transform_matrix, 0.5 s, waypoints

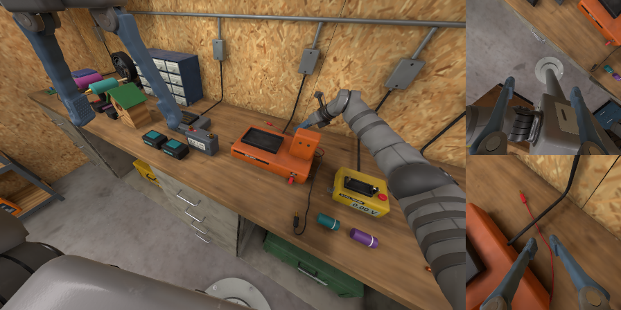R 817 -174 68, 45 36 -82, 62 -78 0, 28. L 265 213 409, 0 0 -100, 18 -98 0, 124. Camera 100 18 530, 69 15 -70, 22 -98 0
right matrix: 0.643 0.620 0.449 0.817 0.507 -0.784 0.358 -0.174 0.574 -0.002 -0.819 0.068; gripper: 0.028
left matrix: 0.984 0.179 0.000 0.265 0.179 -0.984 0.000 0.213 0.000 0.000 -1.000 0.409; gripper: 0.124

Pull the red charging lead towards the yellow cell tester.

right matrix: 0.619 0.657 0.430 0.825 0.536 -0.754 0.380 -0.173 0.574 -0.005 -0.819 0.016
